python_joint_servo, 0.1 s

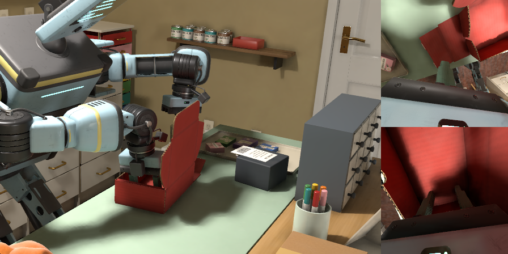R joints 123 27 -90 98 86 -82 -31, 539 -72 18, 9 12 -99, 97 19 11, 50. L joints 128 47 -82 115 99 -94 43, 466 184 98, 1 -9 -100, -45 -89 8, 0. Torso joints 298. Base. Camera 1267 -1124 622, -48 82 -31, 85 52 6
right.servo_j([2.141, 0.473, -1.566, 1.709, 1.504, -1.429, -0.533])
right.gripper.move(0.050)
left.servo_j([2.229, 0.823, -1.423, 2.015, 1.723, -1.639, 0.744])
left.gripper.move(0.000)
torso.move(0.298)
base.move(0.000, 0.000, 0.000)

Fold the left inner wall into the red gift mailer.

right.servo_j([2.129, 0.476, -1.575, 1.718, 1.485, -1.412, -0.523])
right.gripper.move(0.051)
left.servo_j([2.201, 0.904, -1.410, 2.025, 1.730, -1.602, 0.914])
